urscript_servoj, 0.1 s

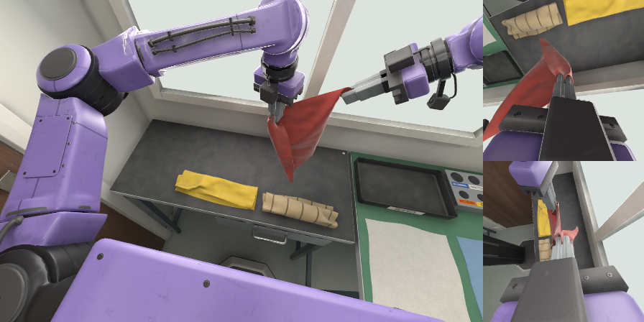R joints 131 56 60 98 -9 -74 -42, 514 -144 1181, 5 72 -69, 100 -1 7, 2. L joints 105 22 93 91 -42 -111 -99, 494 5 1113, 7 -10 -99, 44 90 -6, 2. Torso joints 776. Base. Head 12 58. Camera 117 14 1478, 52 11 -85, 21 -98 0
servoj([2.2890, 0.9729, 1.0393, 1.7096, -0.1550, -1.3002, -0.7382]) # right
rq_move(250) # right
servoj([1.8333, 0.3821, 1.6198, 1.5849, -0.7263, -1.9436, -1.7339]) # left
rq_move(250) # left
set_torso([0.776])
set_base([0.000, 0.000, 0.0000])
set_head([0.2105, 1.0132])

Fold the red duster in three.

servoj([2.3833, 0.9589, 1.0287, 1.6770, -0.1375, -1.4232, -0.6389]) # right
rq_move(255) # right
servoj([1.7857, 0.3678, 1.6128, 1.6046, -0.7940, -1.9008, -1.7298]) # left
rq_move(255) # left
set_base([0.000, 0.000, -0.0001])
